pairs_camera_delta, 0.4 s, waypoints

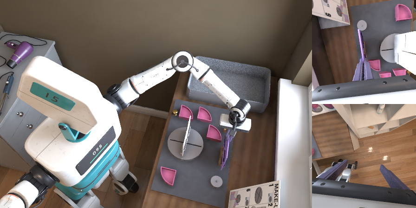R -192 572 901, 2 56 83, -58 68 -44, 128. L 347 163 1374, 2 56 83, -97 -19 15, 3. Base. Camera 1418, -2 -56 -83

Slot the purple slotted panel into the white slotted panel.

R: position x=+0 y=+0 z=+0 | L: position x=-45 y=-40 z=-41 rotation rx=-0.6 ry=-14.4 rz=-21.1 grip=-3 | base forward=+0 left=+0 turn_left=+0.0
